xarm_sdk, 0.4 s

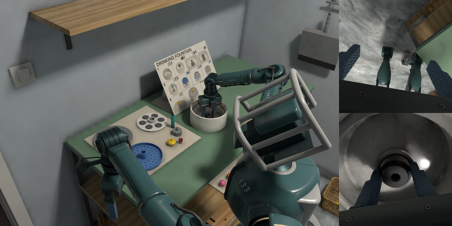R 240 -611 36, 1 1 -100, -90 -43 -1, 47. L 471 142 269, 0 0 -100, 0 -100 0, 110. Base. Camera 244 676 964, 12 -80 -58, -99 -15 0
right.set_servo_cartesian([239.6, -610.7, 36.3, -179.2, 0.0, -64.2])
right.set_gripper_position(361)
left.set_servo_cartesian([471.1, 142.3, 268.6, 180.0, 0.0, 0.0])
left.set_gripper_position(850)
base.move(0.0, 0.0, 0.0)

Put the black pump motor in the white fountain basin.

right.set_servo_cartesian([239.5, -610.8, 31.9, -179.2, 0.0, -64.2])
right.set_gripper_position(299)
left.set_servo_cartesian([471.1, 142.2, 268.6, 180.0, 0.0, 0.0])
base.move(-0.2, -0.1, 0.0)
